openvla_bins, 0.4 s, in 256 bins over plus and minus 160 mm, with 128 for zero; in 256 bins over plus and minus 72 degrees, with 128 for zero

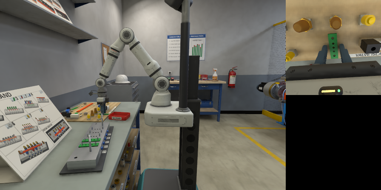R -295 131 1125, 2 98 18, 6 -18 98, 32. Base. Camera 347, -2 -98 -18

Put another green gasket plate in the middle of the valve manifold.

128 132 129 128 128 128 21 128 128 128
